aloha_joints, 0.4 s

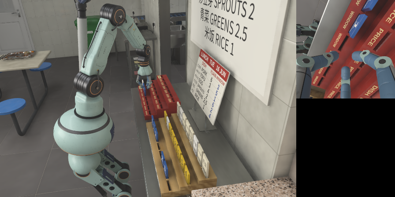R joints -43 20 117 -10 37 50, 296 295 125, 1 1 -100, 100 1 1, 28, tips 0 -23 146, 19 11 147, -19 11 146. Torso joints 265. Base. Camera 170 -1198 815, 8 88 -46, 99 -12 -6
[-0.759, 0.342, 2.046, -0.166, 0.641, 0.881, 0.20, 0.000, -0.023, 0.146, 0.019, 0.011, 0.147, -0.019, 0.011, 0.146, 0.265, 0.000, 0.000, 0.000]

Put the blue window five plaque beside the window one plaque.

[-0.546, 0.208, 2.248, -0.144, 0.556, 0.658, 0.20, 0.000, -0.023, 0.146, 0.019, 0.011, 0.147, -0.020, 0.011, 0.146, 0.265, 0.000, 0.000, 0.000]
